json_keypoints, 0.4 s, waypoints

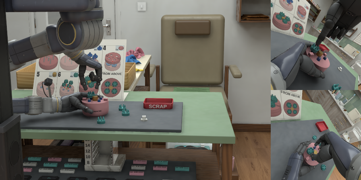R 559 -129 121, 0 0 -100, 55 -83 0, 17, tips 15 24 124, 15 70 126, 6 43 75, -10 40 66, -22 39 59. L 537 -148 52, -11 -96 -25, -97 17 -19, 96, tips 15 9 124, 21 -110 121, 4 -105 126, -12 -103 123, -28 -101 104. Base. Camera -1136 -505 485, 97 12 -22, 12 -99 -1
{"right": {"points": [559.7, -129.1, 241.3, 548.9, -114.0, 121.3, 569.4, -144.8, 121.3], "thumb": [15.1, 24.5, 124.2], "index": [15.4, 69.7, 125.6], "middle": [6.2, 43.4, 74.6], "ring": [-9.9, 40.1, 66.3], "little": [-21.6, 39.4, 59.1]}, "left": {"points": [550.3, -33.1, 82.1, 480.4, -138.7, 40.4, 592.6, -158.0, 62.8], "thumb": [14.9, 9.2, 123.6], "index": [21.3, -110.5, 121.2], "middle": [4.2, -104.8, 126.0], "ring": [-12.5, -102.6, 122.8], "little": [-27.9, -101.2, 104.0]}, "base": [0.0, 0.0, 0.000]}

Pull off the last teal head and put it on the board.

{"right": {"points": [559.2, -129.8, 221.4, 549.3, -113.8, 101.4, 570.0, -144.8, 101.4], "thumb": [14.8, 23.8, 124.3], "index": [15.3, 69.7, 125.6], "middle": [6.0, 43.8, 74.5], "ring": [-9.9, 40.2, 66.6], "little": [-21.4, 39.4, 58.8]}, "left": {"points": [550.6, -33.2, 79.4, 484.6, -139.5, 39.1, 588.4, -157.3, 58.4], "thumb": [14.3, -5.0, 126.3], "index": [19.2, -105.3, 123.0], "middle": [4.3, -94.7, 126.9], "ring": [-11.4, -98.2, 123.6], "little": [-27.5, -102.7, 103.8]}}
